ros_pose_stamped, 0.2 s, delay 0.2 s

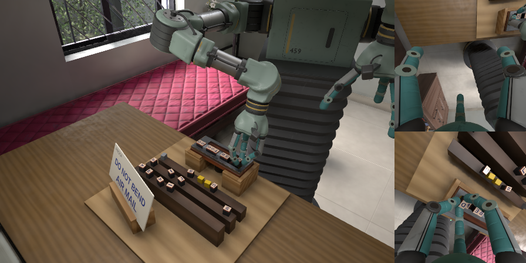R 446 -141 123, 24 -10 -96, -33 -94 2, 11, tips 0 -8 147, 15 8 149, -14 6 148. L 462 111 344, 0 0 -100, 0 -100 0, 142, tips 0 82 147, 71 -41 147, -71 -41 147. Base. Camera 1075 -83 659, -78 -24 -58, -30 95 0
right_pose: {position: {x: 0.4455, y: -0.1409, z: 0.1226}, orientation: {x: 0.977, y: -0.165, z: 0.130, w: 0.031}}
right_gripper: {position: 0.0115}
right_thumb: {thumb_x: 0.0000, thumb_y: -0.0084, thumb_z: 0.1471}
right_index: {index_x: 0.0154, index_y: 0.0077, index_z: 0.1492}
right_middle: {middle_x: -0.0144, middle_y: 0.0058, middle_z: 0.1483}
left_pose: {position: {x: 0.4622, y: 0.1107, z: 0.3444}, orientation: {x: 1.000, y: 0.001, z: -0.001, w: 0.000}}
left_gripper: {position: 0.1421}
left_thumb: {thumb_x: 0.0000, thumb_y: 0.0820, thumb_z: 0.1466}
left_index: {index_x: 0.0711, index_y: -0.0410, index_z: 0.1465}
left_middle: {middle_x: -0.0711, middle_y: -0.0410, middle_z: 0.1465}
base: {forward: 0.0000, left: 0.0000, turn_left: 0.000}

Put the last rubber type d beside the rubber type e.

right_pose: {position: {x: 0.4400, y: -0.1527, z: 0.1216}, orientation: {x: 0.977, y: -0.165, z: 0.130, w: 0.031}}
right_gripper: {position: 0.0000}
right_thumb: {thumb_x: 0.0000, thumb_y: -0.0090, thumb_z: 0.1474}
right_index: {index_x: 0.0084, index_y: 0.0061, index_z: 0.1470}
right_middle: {middle_x: -0.0070, middle_y: 0.0055, middle_z: 0.1458}
left_pose: {position: {x: 0.4623, y: 0.1107, z: 0.3443}, orientation: {x: 1.000, y: 0.001, z: -0.002, w: -0.001}}
